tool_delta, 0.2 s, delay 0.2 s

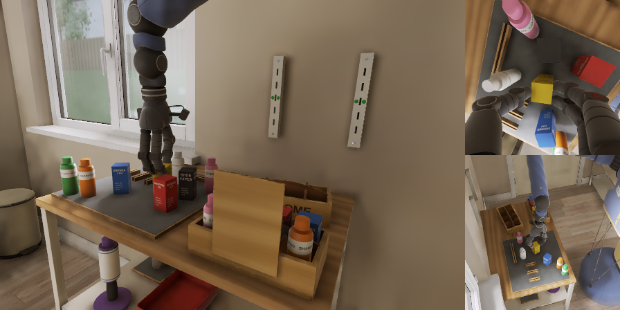R -188 200 683, 3 99 15, -17 16 -97, 37, tips 0 -31 176, 15 28 178, -15 28 178. Base. Camera 300, 1 24 97, 100 -4 0

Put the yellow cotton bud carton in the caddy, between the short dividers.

R504490432501500501485t500507498i500494498m500496499 B500500500
